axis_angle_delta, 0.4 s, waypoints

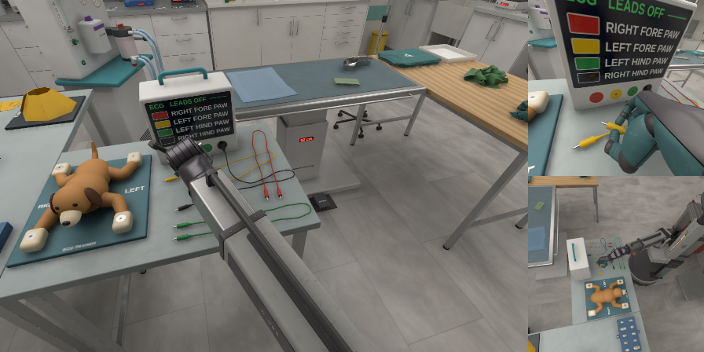R 668 410 894, 17 48 -86, 93 -36 -2, 0, tips 19 37 104, 19 58 104, 7 33 70, -8 29 64, -17 31 56. Base. Camera 37 170 1437, 74 -2 -67, -3 -100 0

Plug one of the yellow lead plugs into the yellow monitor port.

position: 1.5 -1.5 0.0; rotation: 0.00 0.05 -1.00 16.2; gripper: 0.1; thumb: 0.0 0.5 -0.3; index: 0.1 -0.6 -0.4; middle: 0.0 0.0 0.0; ring: 0.0 0.0 -0.1; little: 0.2 -0.1 0.2
